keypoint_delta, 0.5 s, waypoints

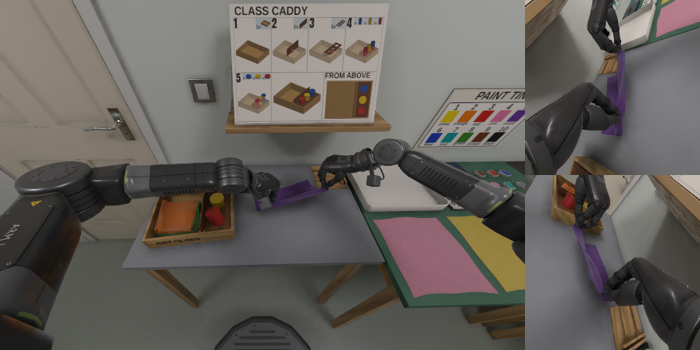R 220 467 436, -8 99 10, -87 -12 48, 0, tips 15 39 126, 25 48 125, 6 49 127, -10 43 56, -22 42 51. L 23 486 374, 6 100 6, -74 8 -66, 0, tips 13 -40 125, 23 -47 125, 6 -50 126, -10 -43 56, -22 -42 51. Base. Head 0 42. Camera 611, 0 70 72, 100 0 0

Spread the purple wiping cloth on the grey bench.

R503497499497499506496498505t501517494i497494498m499491495r500500500l500500500 L496481498501500502500500503t503482494i499503499m499508496r500500500l500500500
